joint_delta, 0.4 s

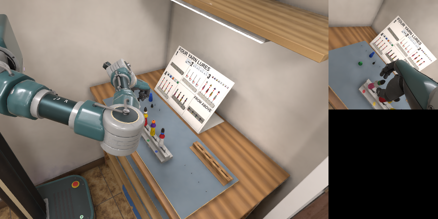R joints 79 41 -93 119 45 -66 63, 503 -20 156, 0 -2 -100, 92 39 -1, 33, tips 14 22 124, 23 71 125, 6 71 125, -10 40 64, -21 39 57. Torso joints 738. Camera 239 -706 750, 39 65 -66, 89 -44 10

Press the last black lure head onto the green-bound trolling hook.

R499435497483473425608499t501501500i500500500m500500500r500500502l500500502 T499
